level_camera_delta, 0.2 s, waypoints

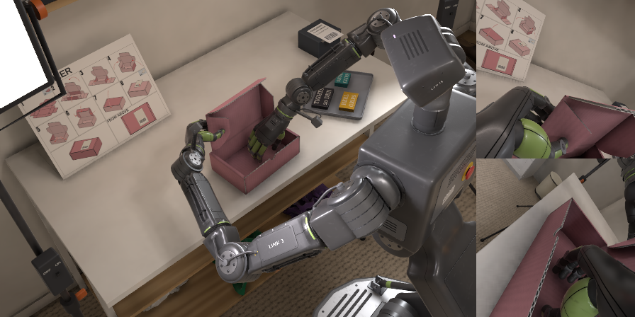R -11 1199 1183, -16 98 15, -76 -2 -65, 49, tips 13 18 124, 20 83 125, 4 81 125, -13 82 121, -27 84 110. L -153 1062 1156, 68 37 63, 68 0 -73, 23, tips 15 -30 123, 21 -67 125, 4 -67 125, -13 -67 121, -28 -69 109. Base. Camera 2017, -6 72 70, 100 9 0

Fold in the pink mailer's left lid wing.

R505515503501500497502t502496501i501496500m500499500r500500500l500499500 L497501498500500500512t500511501i500497500m500497500r500497500l500496500 B500500500
